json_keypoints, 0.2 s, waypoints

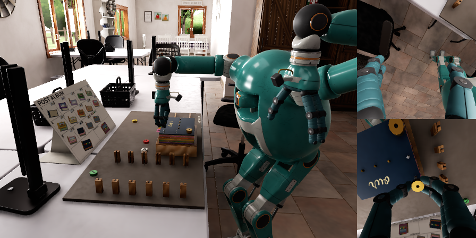R 500 -70 896, -1 1 -100, 64 77 0, 14, tips 0 -16 145, 12 15 146, -12 16 147. L 319 424 1053, 0 0 -100, 0 -100 0, 126, tips 0 75 145, 12 -74 147, -12 -74 147. Base. Camera 776 847 1275, -33 -88 -35, -94 35 1
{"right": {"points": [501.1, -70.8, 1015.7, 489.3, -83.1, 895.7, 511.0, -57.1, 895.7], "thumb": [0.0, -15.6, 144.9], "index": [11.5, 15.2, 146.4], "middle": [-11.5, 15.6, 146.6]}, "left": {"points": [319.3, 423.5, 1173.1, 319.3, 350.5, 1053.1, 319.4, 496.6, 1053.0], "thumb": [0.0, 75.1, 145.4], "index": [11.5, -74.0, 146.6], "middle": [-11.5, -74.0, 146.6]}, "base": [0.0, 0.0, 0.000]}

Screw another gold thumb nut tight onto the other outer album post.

{"right": {"points": [498.8, -71.7, 1012.1, 492.2, -79.2, 892.1, 503.8, -62.9, 892.1], "thumb": [0.0, 4.1, 136.2], "index": [11.5, -1.7, 139.4], "middle": [-11.5, -2.2, 139.6]}, "left": {"points": [319.4, 423.5, 1173.0, 319.3, 350.5, 1053.0, 319.5, 496.6, 1053.0]}, "base": [0.1, 0.1, 0.000]}
